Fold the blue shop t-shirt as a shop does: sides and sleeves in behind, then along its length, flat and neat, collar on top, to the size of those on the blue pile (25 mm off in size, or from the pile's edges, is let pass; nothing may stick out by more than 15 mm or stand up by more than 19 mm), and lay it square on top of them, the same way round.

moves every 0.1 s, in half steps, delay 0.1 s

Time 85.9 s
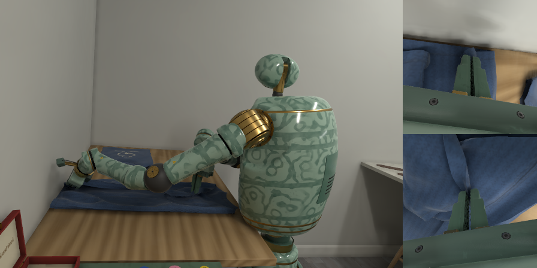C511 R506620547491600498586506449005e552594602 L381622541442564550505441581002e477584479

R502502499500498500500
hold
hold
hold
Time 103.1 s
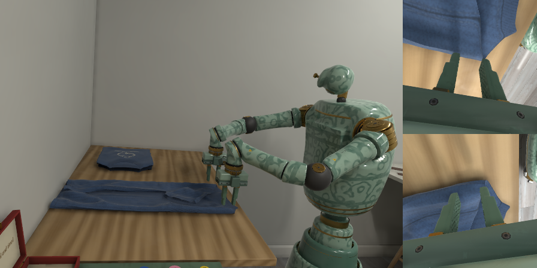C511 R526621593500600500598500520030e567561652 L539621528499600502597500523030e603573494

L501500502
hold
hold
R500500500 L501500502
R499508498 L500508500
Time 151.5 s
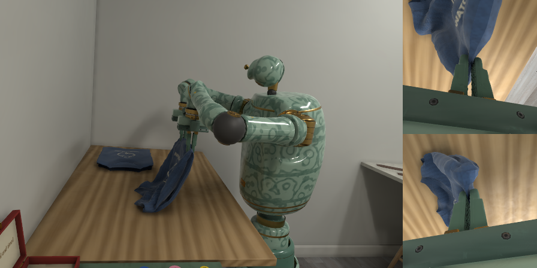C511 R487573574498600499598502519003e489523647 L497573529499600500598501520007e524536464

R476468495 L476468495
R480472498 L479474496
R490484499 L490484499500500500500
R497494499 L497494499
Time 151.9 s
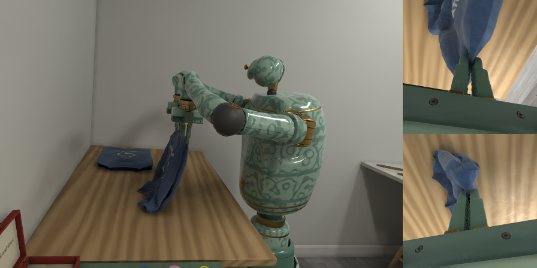C511 R482566574500600500598500519003e490519646 L491566527500600500598500520007e524530466

hold
hold
hold
hold
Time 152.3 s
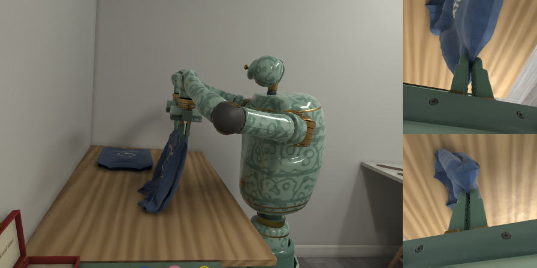C511 R481565573499600500598501519003e490519645 L491566527500600500598500520007e523530466

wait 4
R493488500 L495488499
R485476497 L485474497
R479466496 L477464497499500503500
R475460496499500503500 L475460496
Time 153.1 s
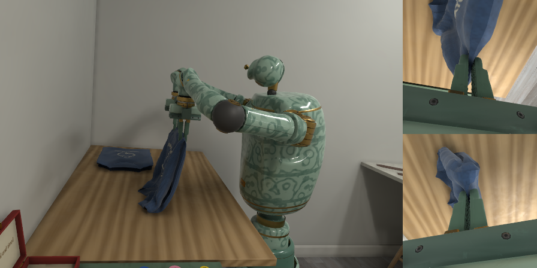C511 R480563573500600500598500520003e490518645 L489563527500600500598500520007e523528467

R474454494 L475456496499502503500
R474450494499500503500 L475452496499502503500
R476450495499500503500 L476448495499500503500
R479448496499500503500 L479448496499500503500
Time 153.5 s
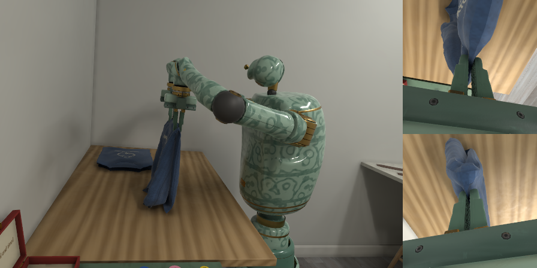C511 R474554572498600500598502520003e491512642 L483554526498600499598502519007e523522470

R482450497499500503500 L482450497500500504500
R485452497499500503500 L485452497e508458514
R487458498 L489458497499500503500e512456512
R492466498499500503500 L492466498e509466511
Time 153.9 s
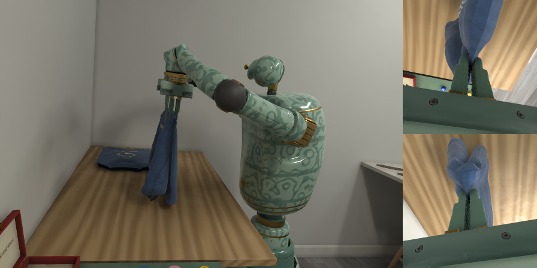C511 R470543571497600499598503520003e493507639 L479543525496600500598504520007e524513473

R497480499 L496480500499500503500
R500492500
hold
hold
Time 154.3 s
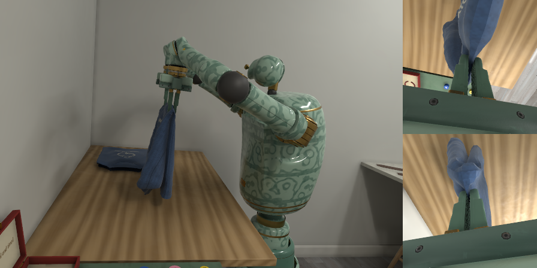C511 R468539571496600499598505520003e494504637 L478539525495600499598505519007e525509475

L502498499
hold
hold
hold
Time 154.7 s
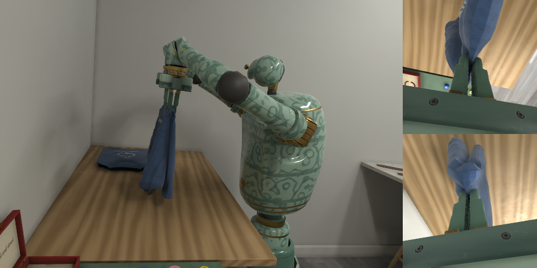C511 R468539571496600499598505520003e494504637 L477539525495600499598505520007e525509475

hold
hold
hold
hold
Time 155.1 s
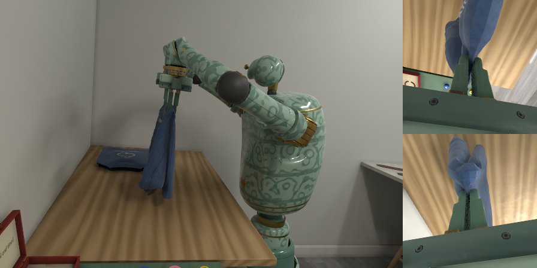C511 R468539571496600499598505520003e494504637 L477539525495600499598505520007e525509475

hold
hold
hold
hold
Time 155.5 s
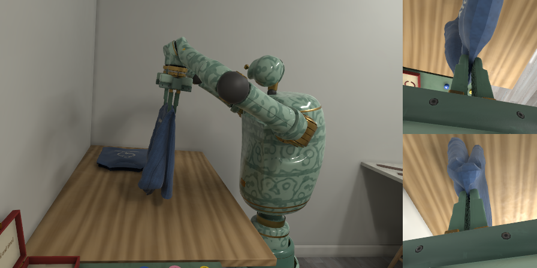C511 R468539571496600499598505520003e494504637 L477539525495600499598505520007e525509475

hold
hold
hold
hold
R494500501502494499500 L502498503501494497500
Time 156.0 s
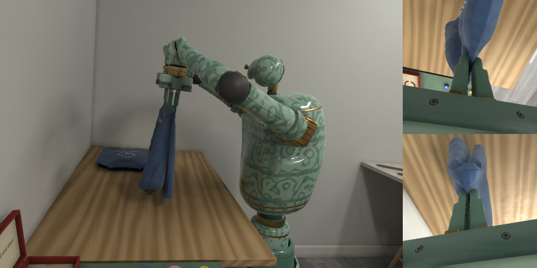C511 R468539571496600499598505520003e494504637 L477539525495600499598505520007e525509475

R485500502503488501500 L504498507502486496500
R479498503504484500500 L505498509503482498500
R476498502505482501500 L508498509503482498500
R473500502504478502500 L509498511502480496500
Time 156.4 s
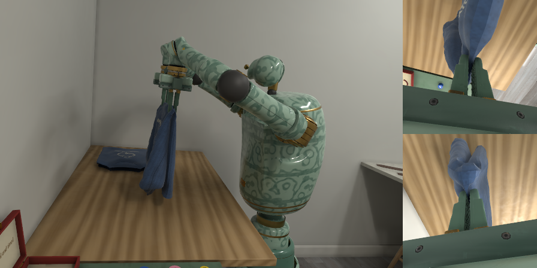C511 R465539571496600500596504527003e493505635 L478539526497600500596503528007e525508475

R472500500504476502500 L508498514504476495500
R470498501505476501500 L506498518505474497500
R469498499506474503500e491516473 L506498518505474497500
R468498498506472503500 L507498519507472496500
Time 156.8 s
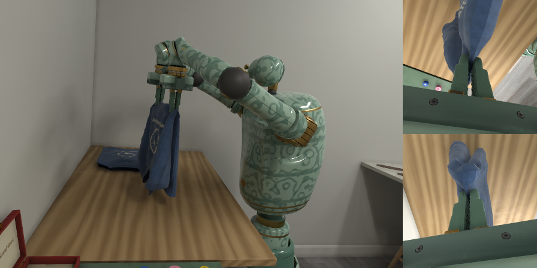C511 R459539571495600503590503543003e492507631 L479539529499600503590500544007e526506476

R466500497505472504500 L508498521507472496500
R465498495506472506500e499506475 L506498522507470496500
R466498494506470506500e500502472 L504498523508468498500
R466498494506468506500 L503498526508468498500
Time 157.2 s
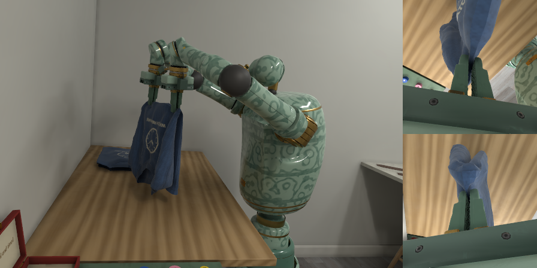C511 R451539570492599506579503561003e491510625 L480539534501600508579494562007e526504478

R465500492506468506500 L504498528508468498500
R467498491506468506500e501504469 L501498530508468498500
R469498490506468506500 L501498530509468499500
R470496488504468507500 L500498532507468500500
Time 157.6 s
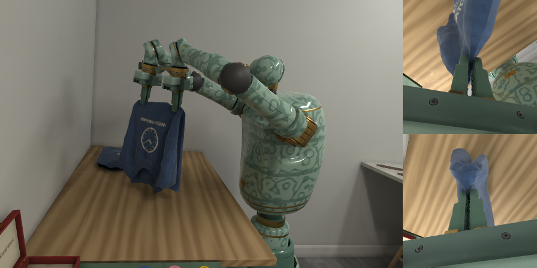C511 R444539569487599508562502578003e491512618 L480538539500599514561489578007e526502479

R471498487504468507500 L499498533507466500500
R472498488504468507500 L497498534509466499500
R474500487504468507500 L496498533510468501500
R476498486502468508500 L496498533508468502500
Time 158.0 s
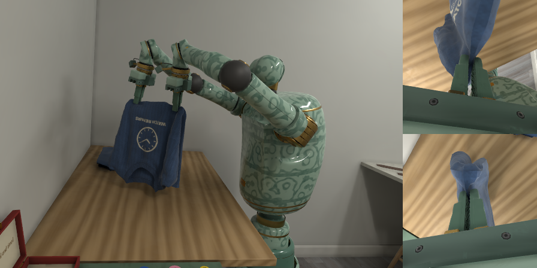C511 R437538566481598507542501591003e491514612 L479538546496598519540484590007e526501481

R476498486502468508500 L494496534508468502500
R479498487502470508500 L491496533508470502500
R482498485502470508500 L490498531506472503500
R482496485502472508500 L490498531506472503500
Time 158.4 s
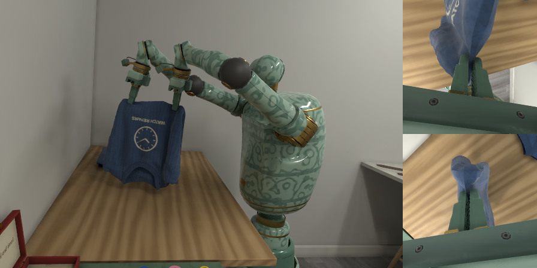C511 R432539563475597504520501598003e492516607 L478538554490597523519479596007e526499484

R483498487502474508500 L490498531506472503500
R487498486500474507500 L491498528506474503500
R488498488500476507500 L489498525505476504500
R490498490499478505500 L489498525505478504500
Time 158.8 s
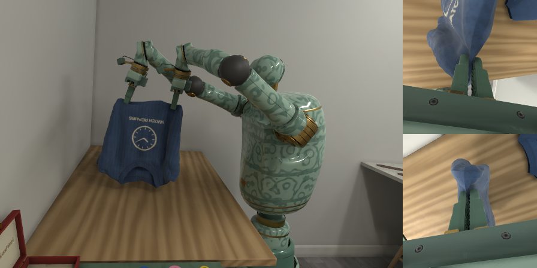C511 R428538560470595500500500600003e492517605 L475538560483595525499475597007e526497488

R492498491500480504500 L490498522505480504500
R495498491500482504500 L490498519505482504500
R495498491500484504500 L493498516504484502500
L497498511503490501500
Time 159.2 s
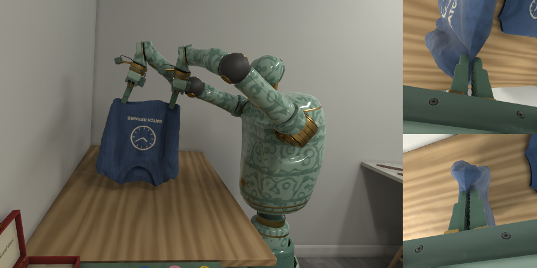C511 R426538557467594495485500599003e492518605 L472538565476594525486471595007e526495492

hold
R502498499498500501500
hold
hold
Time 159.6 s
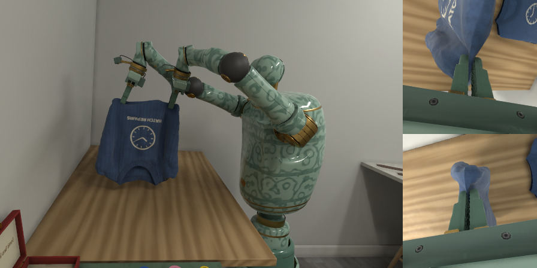C511 R426538557466594494481500598003e492518605 L472538566475594525481470594007e526494493

hold
hold
hold
R503498498
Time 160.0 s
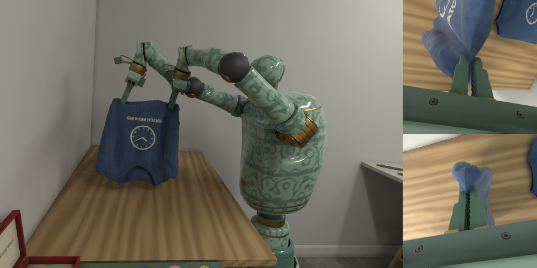C511 R426538557466594493481500598003e492518606 L472538566475594525482470594007e526494493

hold
hold
hold
R501498502
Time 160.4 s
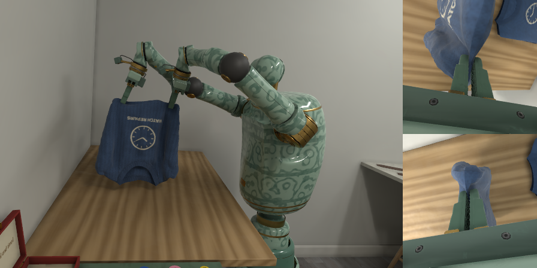C511 R426538557466594493481500598003e492518606 L472538566475594525482470594007e526494493

hold
hold
hold
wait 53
B502496500
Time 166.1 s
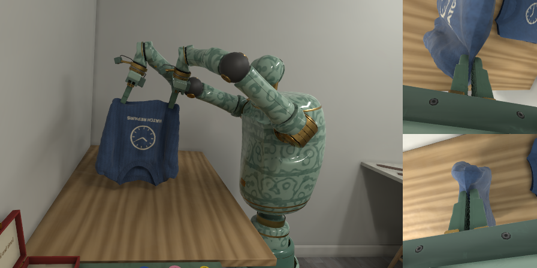C511 R426538557466594493481500598003e492518606 L472538566475594525482470594007e526494493

B505487500
B509476500
L500500507 B513466500
B516458499
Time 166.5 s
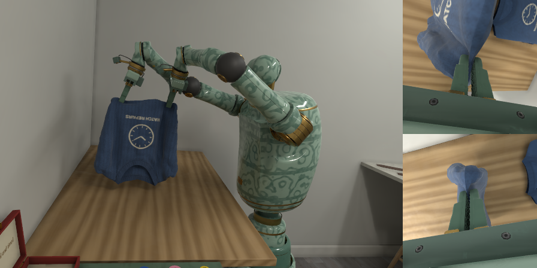C511 R422538563466594494481500598003e489518610 L468538572475593525482470594007e523494498

B518453499
B520450500
B520449500
B519451500
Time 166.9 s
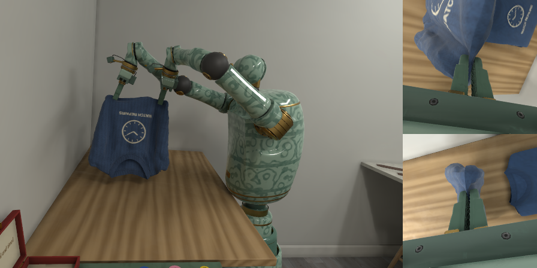C511 R410538582466594493481500598003e478518628 L456538591475594525482470594007e511494515

B517455499
B515461499
B512470500
B508480500
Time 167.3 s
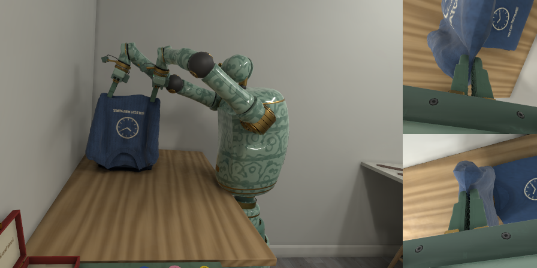C511 R399538600466594493481500598003e466518646 L445538609475594525482470594007e500494533

B504490500
hold
hold
hold
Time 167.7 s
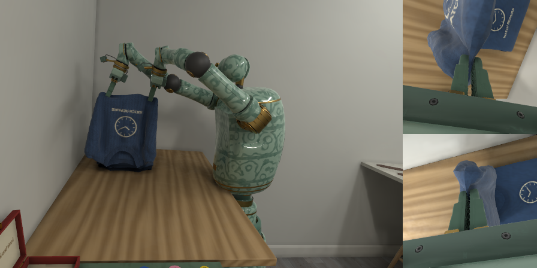C511 R397538603466594493481500598003e463518651 L443538611475594525482470594007e497494538

hold
hold
hold
hold
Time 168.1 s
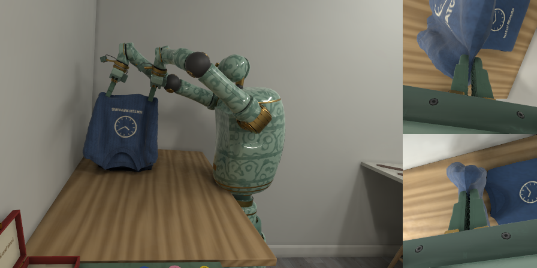C511 R397538603466594493481500598003e463518651 L443538612475594525482470594007e497494538

hold
hold
hold
hold
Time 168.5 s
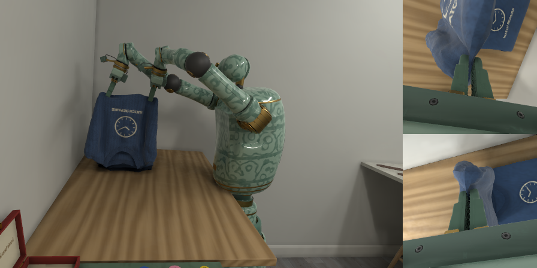C511 R397538602466594493481500598003e463518651 L443538611475594525482470594007e497494538

hold
hold
hold
hold
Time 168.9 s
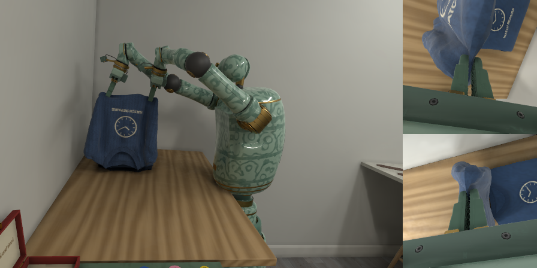C511 R397538602466594493481500598003e463518651 L443538611475594525482470594007e497494538

R495508507 L495510507
R489520513 L489520513
R483530522 L484528521
R481532527 L483530526
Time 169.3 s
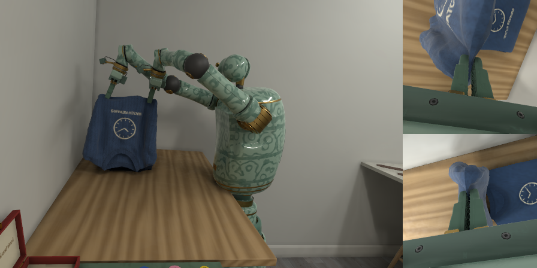C511 R395541604466594493481500598003e462520652 L441541613475594525482470594007e495496540

R487532533499498503500 L487532533
R490530538 L491532540
R492532546 L492534546
R494534550 L494532550
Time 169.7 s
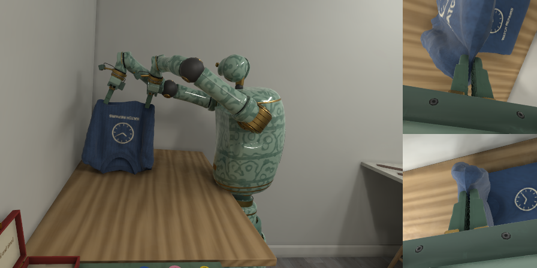C511 R392547610465593493481500598003e459526661 L438548620475594525482470594007e492500546

R495534551 L496534549
R494534550501500502500 L496534549
R494534545 L495534547
R495534542 L496534544
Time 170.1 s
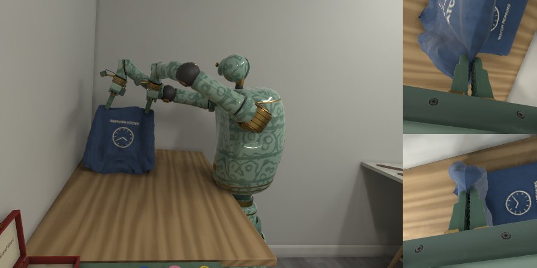C511 R390556622464593493481500598003e457534672 L436556631475594525482470594007e488504555

R494532538 L496532537
R494530534 L496530533
R495526528499498503500 L495526528
R497520523 L495520524
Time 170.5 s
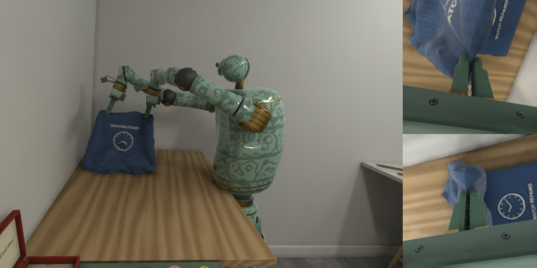C511 R389563630464593493481500598003e457539680 L435563639475594525482470594007e487509564

R497512515 L499510514
L501502506500498500500
L502498499
hold
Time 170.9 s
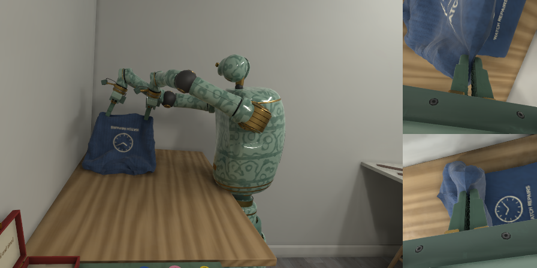C511 R388566633464593493480500598003e457542683 L434566642475594524481471594007e486511567

hold
hold
R502498499
hold
hold
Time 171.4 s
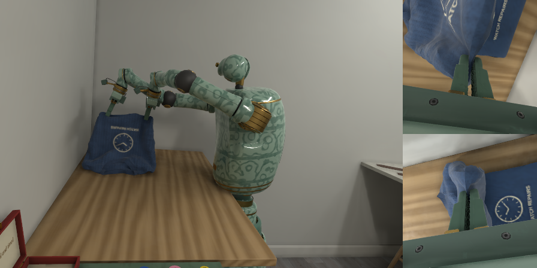C511 R388566633464593493480500598003e457542683 L434566642475594524481471594007e486511567

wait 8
R502498496 L502498496 B500499500
R502498492 L503498494 B500498499
R502498487 L503498489 B500496498
R504498484 L503500485 B500494498
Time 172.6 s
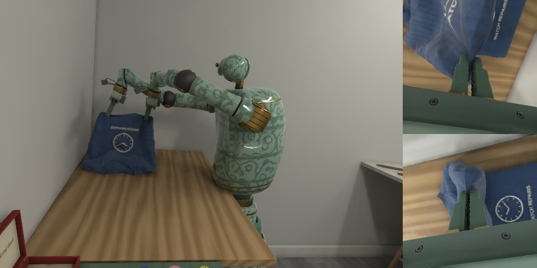C511 R388566633464593493480500598003e457542683 L434566642475594525481470594007e486511567

R504498479 L505500481500498500500 B501492497
R504500475500498500500 L505498476 B501491497
R503500470 L505498472500498500500e504484475 B501490496
R508498465500498500500 L507498468500498500500e505482472 B501489496
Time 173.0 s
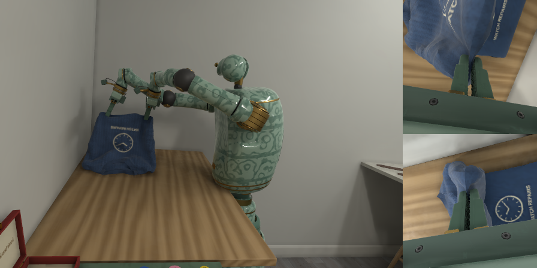C511 R388566633464593493480500598003e456541684 L434566642475594525481470594007e485510566

R508496463 L509498467e504486467 B501487495
R507498461498496501500 L507498464500498500500e502492464 B500486495
R506500459 L506500462500496500500 B500485494
R507498457 L507498461 B501485494
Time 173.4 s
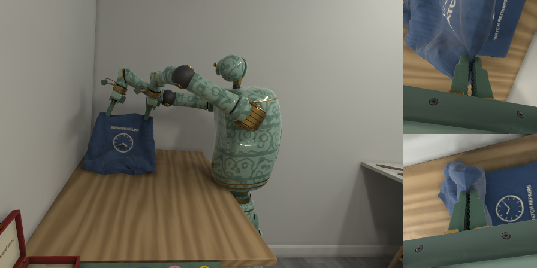C511 R388566632464593492480500598003e456541685 L434566642475593525482470594007e483507565

R508498454501498502500 L508498458 B501484494
R508498454501496502500 L507498457499498498500 B501484494
R510498453 L510498457499496498500 B501483494
R510498453500498500500 L510498457 B501483494
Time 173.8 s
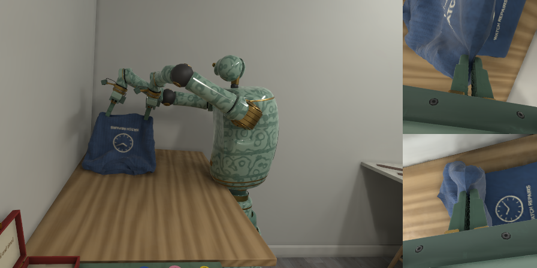C511 R388566632464593493480500598003e455540686 L434566642475594525482470594007e482506565

R508498454500498500500 L508500458500496500500 B501484494
R508498454498496501500 L506498459 B501484494
R509498456 L506498459 B501485494
R506498459 L507498461500498500500 B501485494
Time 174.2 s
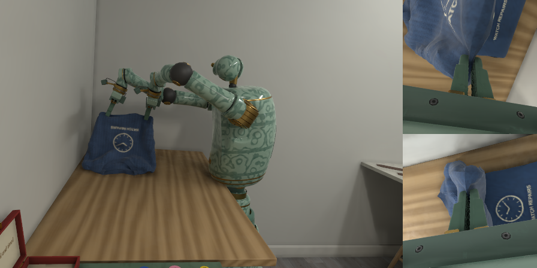C511 R388566632464593492480500598003e456538687 L434566642475594525481470594007e481504565

R506498462501498502500 L508498463 B501486495
R507498464501496502500 L506498466499498498500 B501487496
R506498466 L506500471497498499500 B501489496
R506498471 L506500474 B501490496
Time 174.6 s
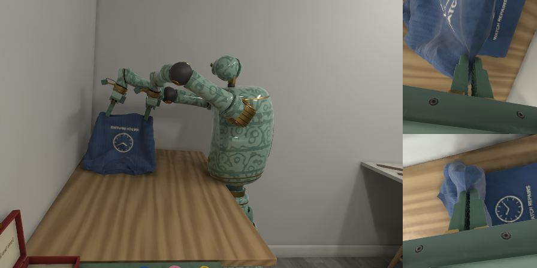C511 R388566633463593493480500598003e457536687 L434566642475594525482470594007e480504564

R506498474 L505498476500498500500 B500491496
R504498479500498500500 L505498481 B500492497
R503498485 L505498485500498500500 B500494498
R503498489 L503498489 B500496498
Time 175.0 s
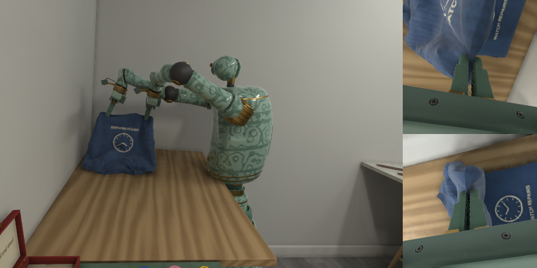C511 R388566633464593493481500598003e458535686 L434566642475594524482471594007e480504565

R502500492
hold
hold
hold
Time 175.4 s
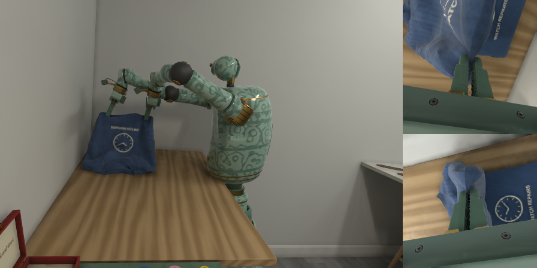C511 R388566633464593493481500598003e459534685 L434566642475594524482471594007e480504565

hold
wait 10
R510496510 L510496510
R518494522 L518496522
R521494532501500497500 L523494531499500498500
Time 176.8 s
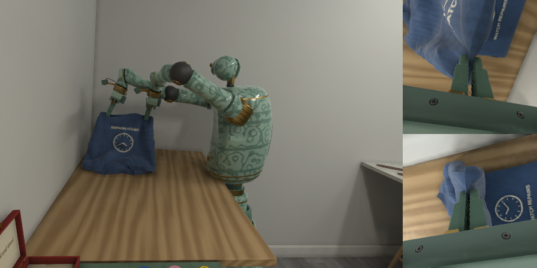C511 R389565633463593493481500598003e458535687 L435565643475594524482471594007e480503566

R523496535 L523494535
R521498541501500497500 L520496539499500498500
R518500547500500496500 L517500546
R511506554 L511504551499500498500
